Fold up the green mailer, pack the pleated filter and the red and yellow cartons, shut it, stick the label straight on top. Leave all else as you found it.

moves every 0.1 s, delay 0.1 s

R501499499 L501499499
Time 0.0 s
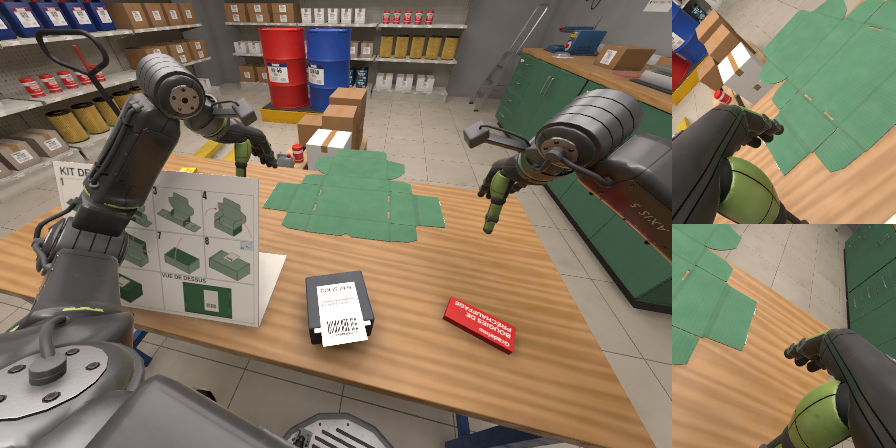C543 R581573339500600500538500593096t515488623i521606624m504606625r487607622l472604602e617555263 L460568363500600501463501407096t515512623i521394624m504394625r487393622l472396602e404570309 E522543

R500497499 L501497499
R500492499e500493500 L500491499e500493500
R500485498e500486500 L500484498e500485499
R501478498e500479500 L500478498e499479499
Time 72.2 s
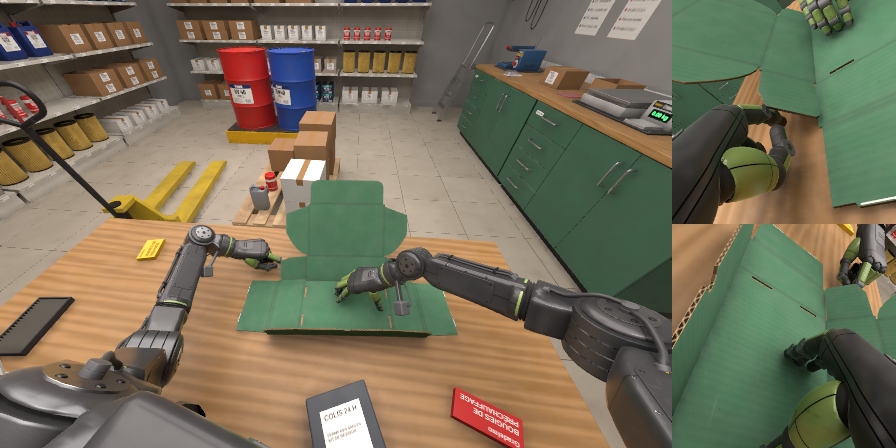C543 R521650333497600502403497525096t515488623i521605624m505605624r487607621l472604602e596578279 L452652363526596507407527476000t533422594i529390622m505459564r491462559l478462555e421615285 E519542

L511478462500488500500
L518480462500486500500i500499499
Rm497504501 L528486467500486500500
L535493474500488500500i500499499
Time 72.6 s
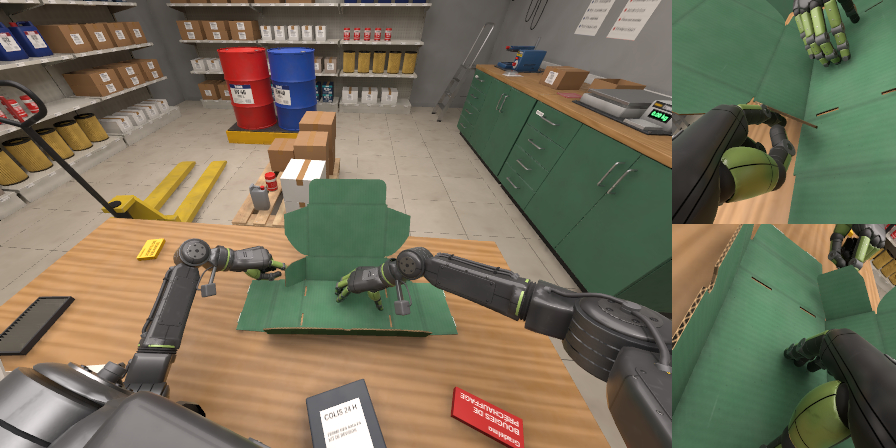C543 R521649334497600502403496525096t515488623i521605624m505605625r487607621l472604602e596577279 L458643348524596512413526459000t533422594i528390622m505459564r491462559l478462555e421622267 E519542

Rm497505501 L539503485500493499500e523512480
L539511495500497499500e525510492
Rm497505501 L535517507499499500500e523507504
Rt501500500 L528520515i501499500
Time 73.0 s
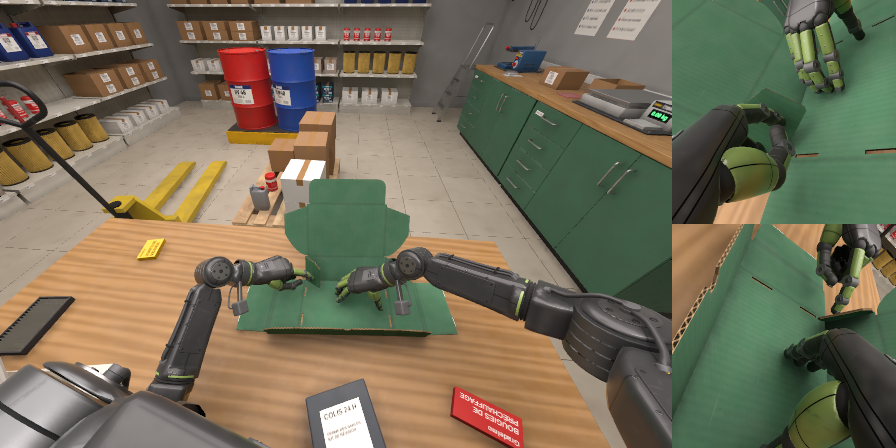C543 R521649334497600502403496524096t515488623i521605624m505605625r487607621l472604602e596578279 L474646343523596514418527450000t533422594i528390621m505459564r491462559l478462555e429628257 E519542

L517514513
Rt501499500 L506505506
hold
Rm496506500 L498499499
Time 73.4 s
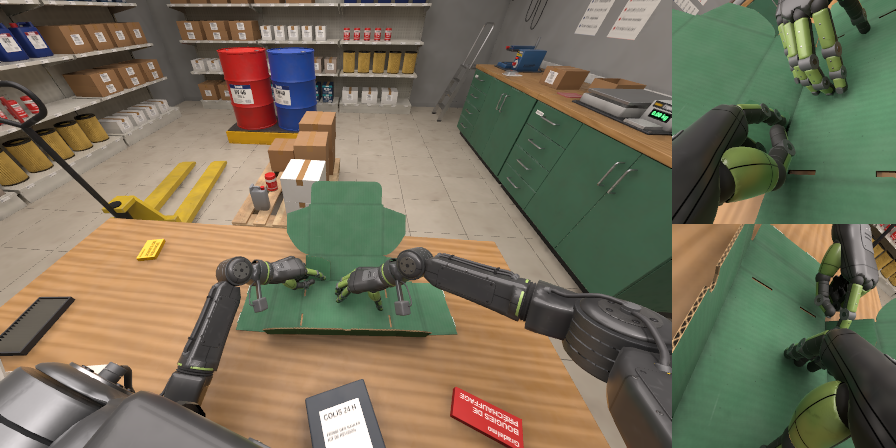C543 R521649333497600502403496524096t515488623i521605624m505605626r487607621l472604602e596578279 L480651347523596513417527450000t533422594i529390621m505459564r491462559l478462555e434629260 E519542

L489492493
L477483487i500501500
L469481489
L465483495
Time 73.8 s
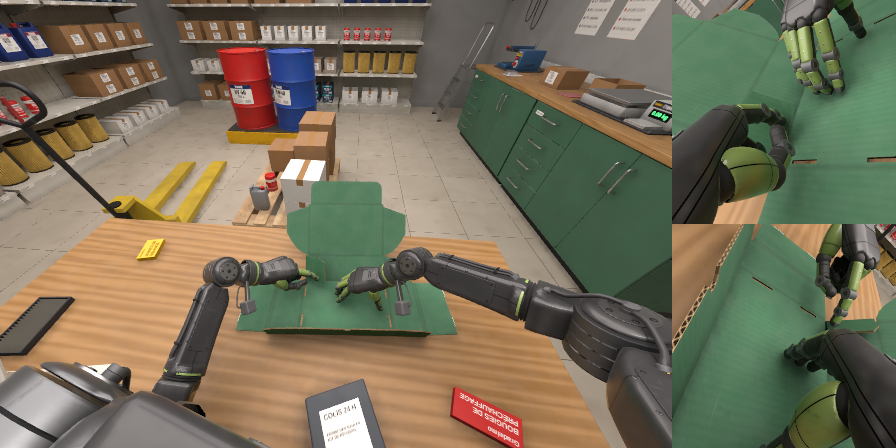C543 R521649333497600502403496524096t515488623i521605624m504606625r487607621l472604602e596578279 L474646343523596514417527450000t533422594i529390621m505459564r491462559l478462555e431628258 E519542

L462485501500504500500
R502510499t501499499 L461487502500508500500e477489511
L463489492500510500500e478489504
L467491477499512501500e478489491
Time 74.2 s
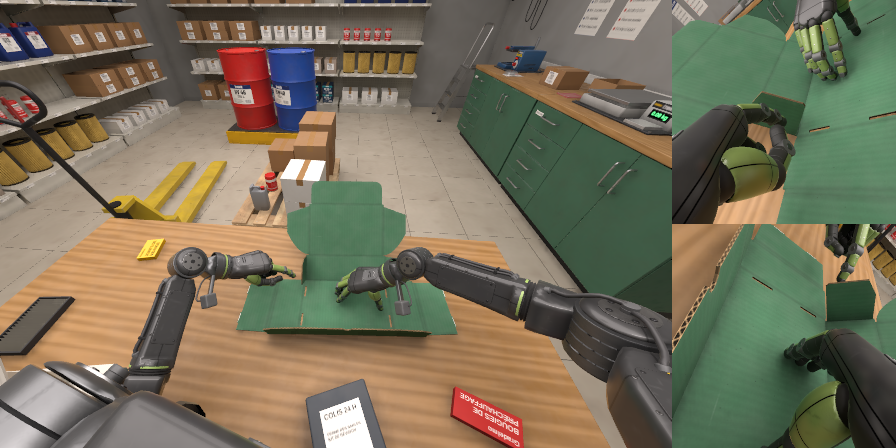C543 R521649334497600502403496524096t515488623i521605624m504607625r487607621l472604602e596578279 L459640343524596513415527455000t533422594i529390621m505459564r491462559l478462555e421624259 E519542

Rt503499500 L469493467499512501500
Rt501499500 L472495462499512501500
Rt503499500 L477500459499512500500
Rt501500500 L482505458500511499500
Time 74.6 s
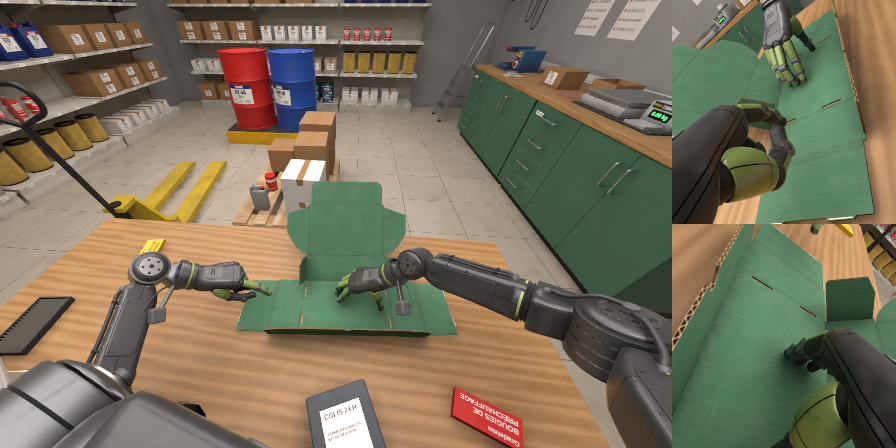C543 R521650334497600502403496524096t515488623i521605624m504608625r487607621l472604602e596578279 L446637330524597508408526471000t533422594i529390621m505459564r491462559l478462555e412620252 E519542

Rt501501500m497503501 L487511456500511498500
L494516457500510498500
Rt501502501 L506517466499508498500e509502474
Rt501502501m498502501 L518515478499506498500
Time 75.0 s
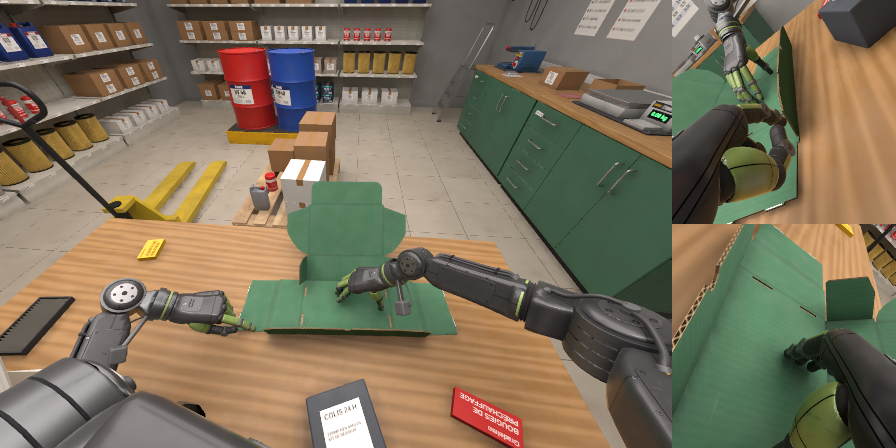C542 R521650334497600502403496524096t515488622i521605624m504608625r487607621l472604602e596578279 L440643309528596505405529487000t533422594i529390621m505459564r491462559l478462555e410617237 E519542

Rt502503501 L526510495
Rt502503500m498501500 L530506511
Rt502504500 L522499526
Rt502503500 L511495535500500501500
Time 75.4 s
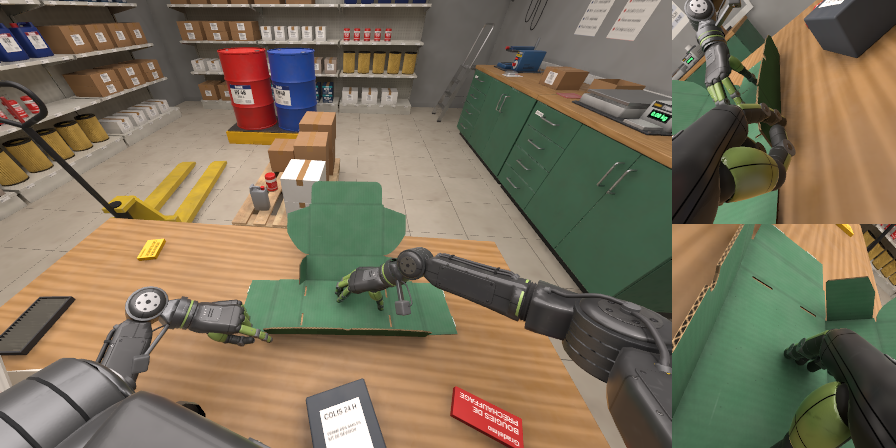C542 R521650334497600502403496524096t515489622i521605624m504608625r487607621l472604602e596578279 L451647309530595503405530491000t533422594i529390621m505459564r491462559l478462555e415620235 E519542

Rt502503501m498499501 L512494537500500502500
Rt501504501 L520496533500500504500i499500500
L529499525500500505500e511506529
Rm498499501 L535503517499500507500
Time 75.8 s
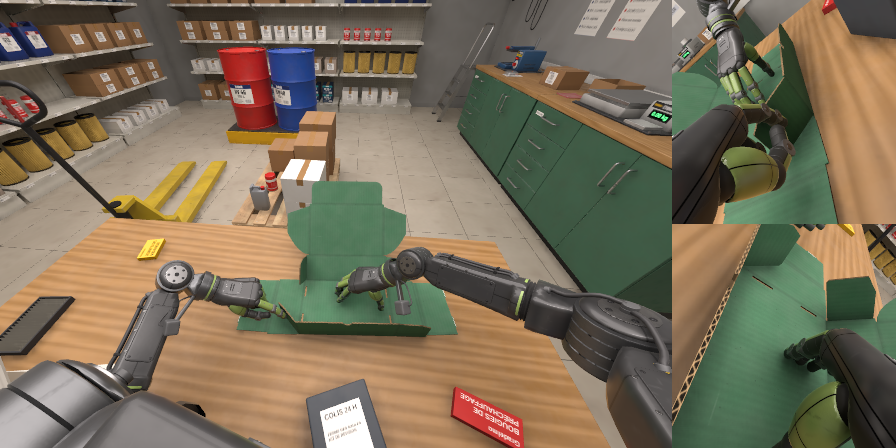C543 R522650334497600502403497524096t516488622i521605624m504608625r487607621l472604602e596578279 L456645322526596502404527491000t533422594i530392622m505459564r491462559l478462555e415622251 E519542

Rm498499502 L538507506499499507500i498498500
Rm498498502 L536510496500499507500i499498500
Rm498498502 L532511484i500497499
Rt500504501 L526510477
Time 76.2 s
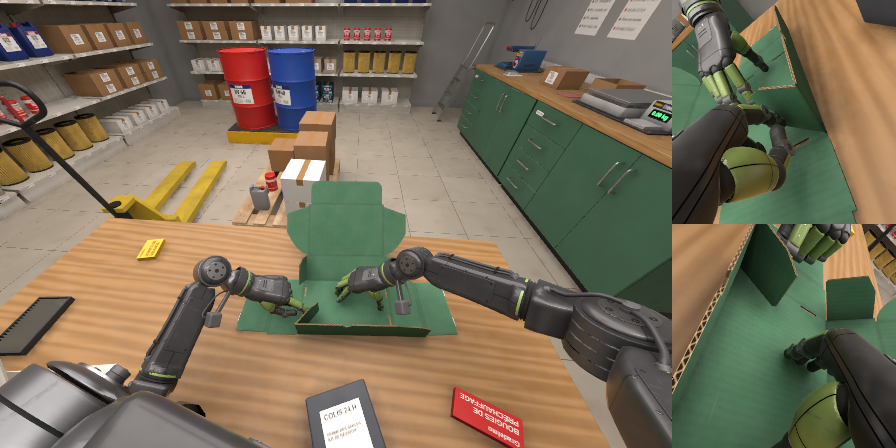C543 R521649334497600502403497524096t516489622i521605624m504608625r487607621l472604602e596577279 L473648324515599501402516491000t533422594i528391622m505459564r491462559l478462555e421624257 E519542

Rm498497502 L516507482500500500500i501498499
hold
Rt500504501
Rm498496502 L498499502
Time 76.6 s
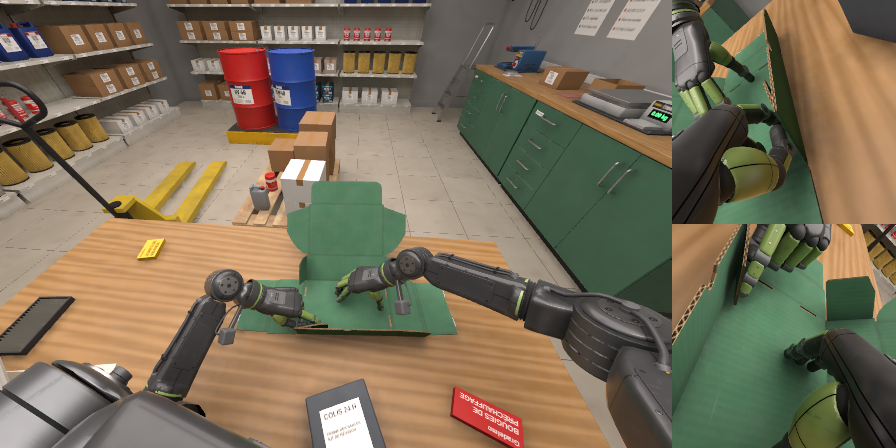C543 R521649334497600502403497524096t516489622i521605624m504608625r487607621l472604602e596578279 L478651319515599501402515491000t533422594i528389621m505459564r491462559l478462555e423626251 E519542

L490495511i501500500
Rt499504501 L480491521500500499500e494496517
L471488520500500497500e491495514
Rm498495502 L467487513501500495500e487494506
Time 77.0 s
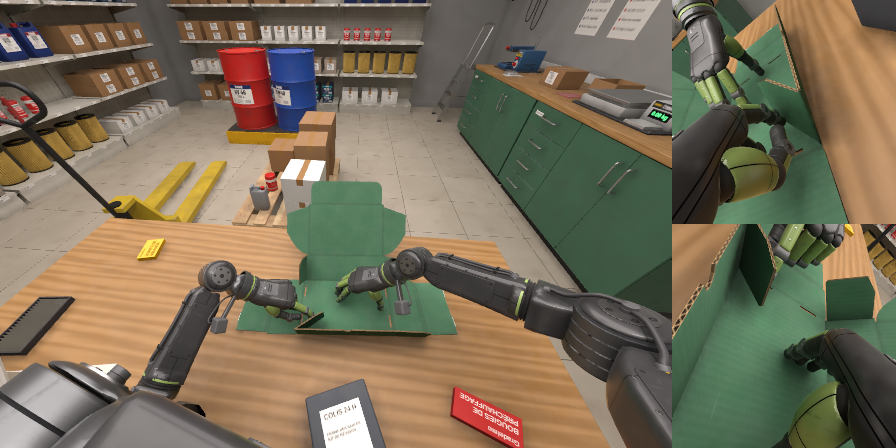C543 R521649334497600502403497524096t516489622i521605624m504608625r487607621l472604602e596578279 L474649323516599501402516491000t533422594i529389621m505459564r491462559l478462555e422625255 E519542

L465486508501500495500i500501500e485493502
L465485506500500495500e485491502
L461485510500500500500e482488509
Rt499504500 L458487515499501505500e479485516
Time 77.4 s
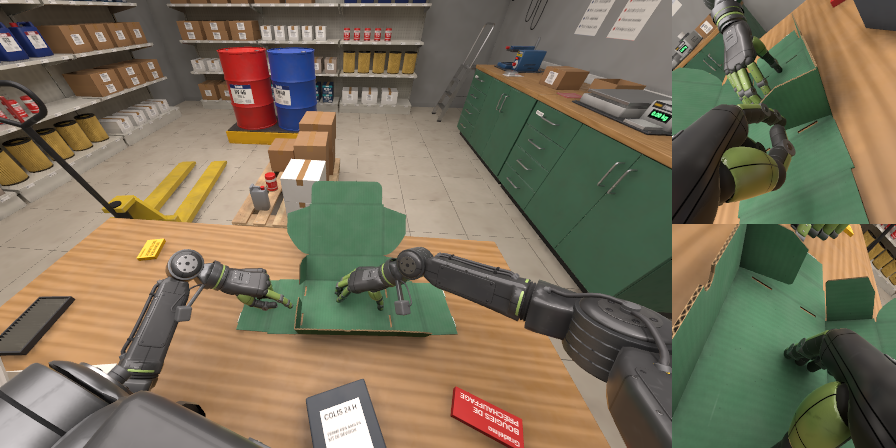C543 R521649334497600502403496524096t515489623i521605624m504607625r487607621l472604602e596578279 L457642328524597502403524491000t533422594i529390621m505459564r491462559l478462555e416622257 E519542

Rm499495501 L456487519499501509500e478482522
L457488521499500511500e474476522
L473492514e480481513
L490496505500500503500e492492505
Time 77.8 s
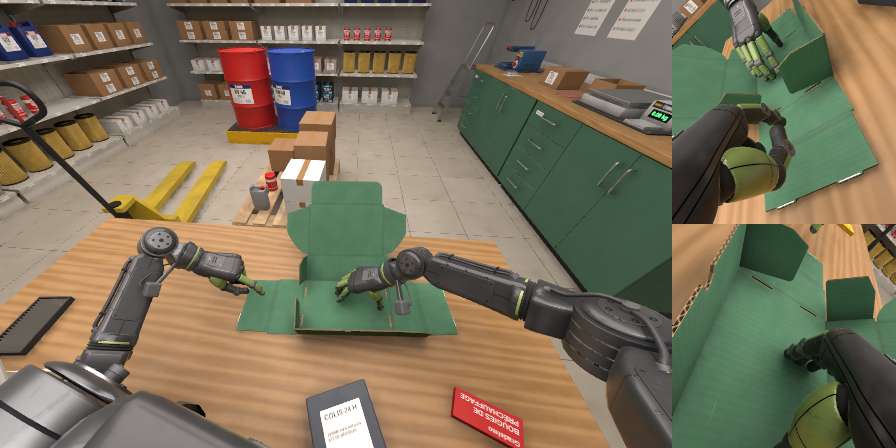C543 R521649334497600502403497524096t515489622i521605624m504607625r487607621l472604602e596577279 L440637335513599501401513491000t533422594i529390621m505459564r491462559l478462555e406614265 E519542

Rt499503501 Le499499501
Rm498495503
hold
hold
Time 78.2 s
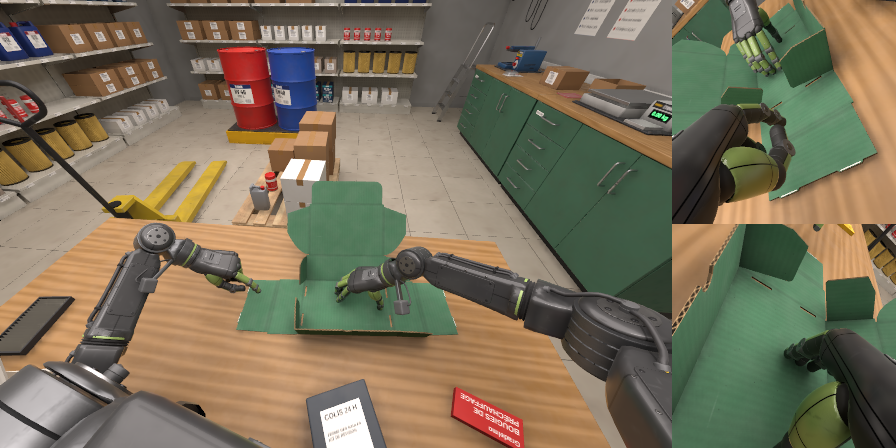C543 R521649334497600502403497524096t515490622i521605624m504606625r487607621l472604602e596577279 L437636336510599501401510491000t533422594i529390621m505459564r491462559l478462555e404612266 E519542

L501500500
Rt500502500 L501501501
hold
Rm499496502
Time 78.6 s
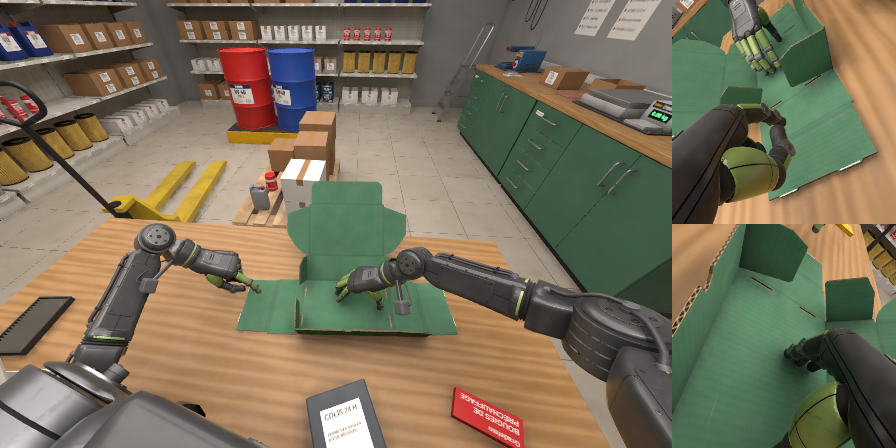C543 R521649334497600502403496524096t515490622i521605624m504606625r487607621l472604602e596578279 L437637336510599501401510491000t533422594i529390621m505459564r491462559l478462555e404612266 E519542

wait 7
Rm498496501
hold
hold
hold
hold
hold
Rt501502501
Rm498495502
hold
hold
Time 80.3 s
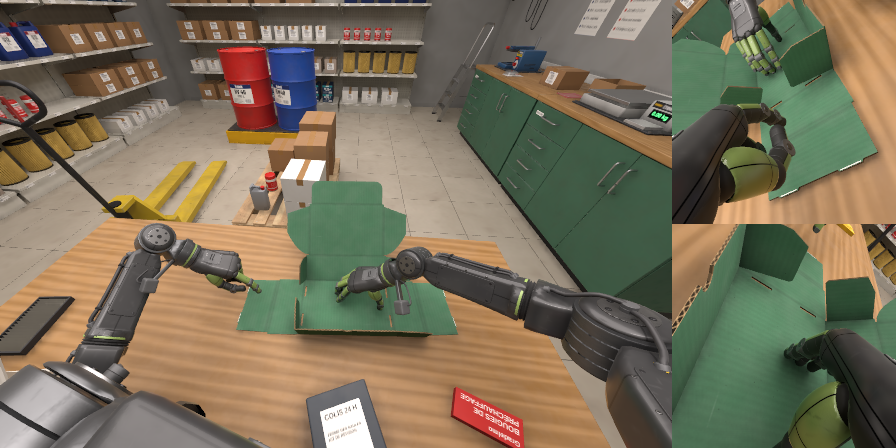C543 R521649334497600502403497524096t515490622i521605624m504606625r487607621l472604602e596577279 L438637336510599501401510491000t533422594i529390621m505459564r491462559l478462555e404612266 E519542

hold
hold
hold
Rm499496502
hold
hold
hold
hold
hold
hold
Rm498497502
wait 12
Rm498497502
Lt500503504i499500501
Lt498521520i495501502m500500502
Lt493549531i491503502m501499505r500500502l500500501
Lt486574525i489504502m501498507r500499503l500499503
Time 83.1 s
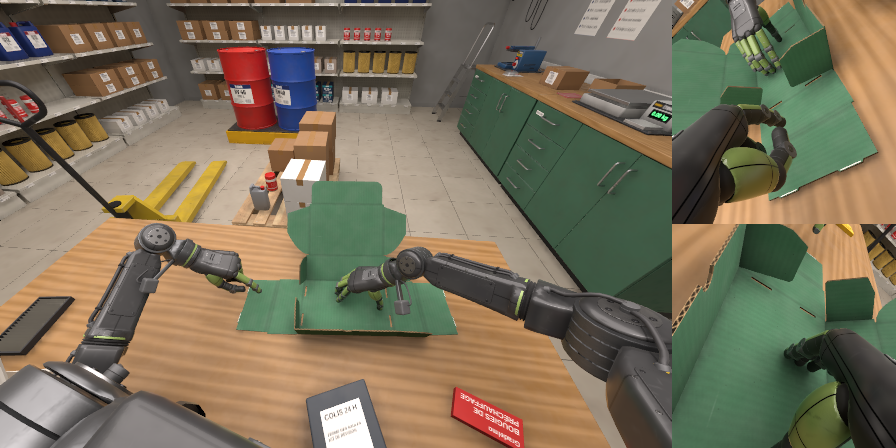C543 R521649334497600502403497524096t515490623i521605624m504606625r487607621l472604602e596578279 L437637336510599501401510491000t533427601i527390622m505459565r491462559l478462555e404612266 E519542

Lt487562511m501499506r500498506l501500503
Lt489544498i495502500m500498505l501499504
Lt494522496i498501500
Ll500499501
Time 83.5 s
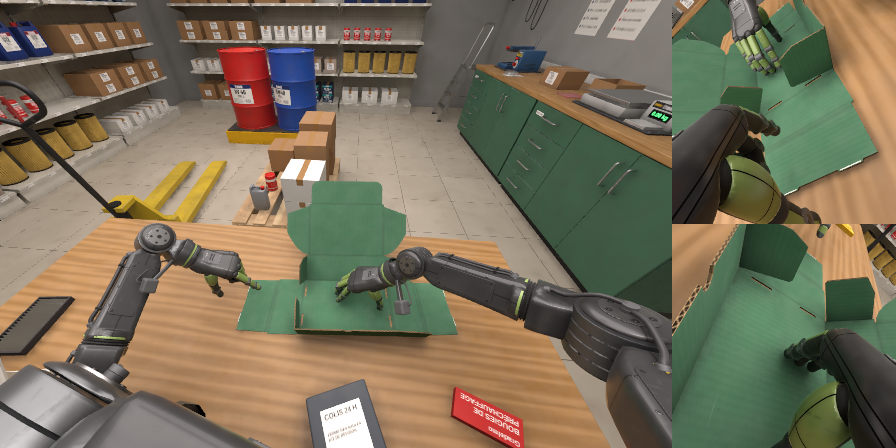C543 R521649334497600502403497524096t515490623i521605624m504606625r487607621l472604602e596578279 L437637336510599501401510491060t518501626i516394624m506458572r491461565l479462558e404612266 E519542

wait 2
R503512497
R503513497
hold
R503513498t501502500
R501514498
R500514497m498498501
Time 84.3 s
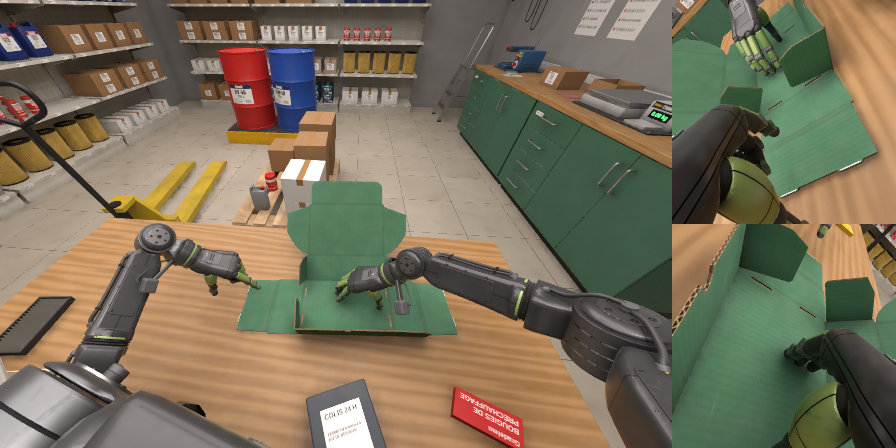C543 R521649334497600502403496524096t515490622i521605624m504606625r487607621l472604602e596578279 L437637336510599501401510491071t515512623i515394623m506457574r491460565l479461559e404612266 E519542

R499513497
R498513497
hold
Rm498501502
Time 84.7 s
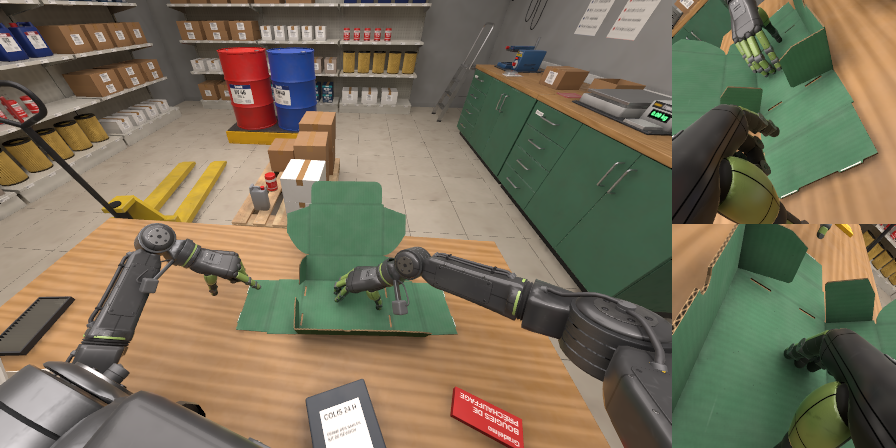C543 R520649334497600502403496525096t515489622i521605624m504603625r487607621l472604602e595578280 L437637336510599501401510491071t515512623i515394623m506457574r491460565l479461559e404612266 E519542

R501513497m498502502
Rm498503502
Rm498504502
Rm498505502 L501501500t500489501i500517500
Rm498506501 L501503500499499500500i500519498
L502505500t500487500i500516494
Rm498507500 L503506501t500490496i501514484
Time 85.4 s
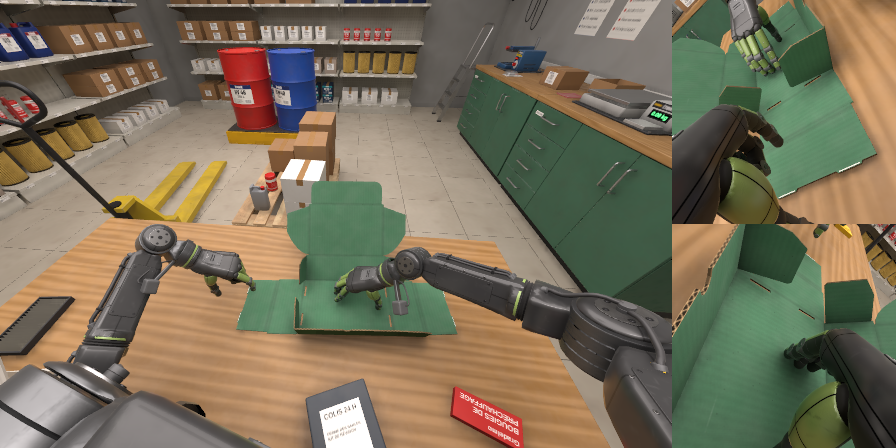C543 R520649334496600503403496525096t515489622i521605624m504603626r487607621l472604602e595578280 L438637336510599501401510490052t515502624i515412623m506457574r491460565l479461559e404612266 E519542

L504507501t500488489i501511486
Rm498508500 L504507501500499500500t500488484i501510491
L503506500t501490486i501507498
Rm498509500 L503506500t501488492
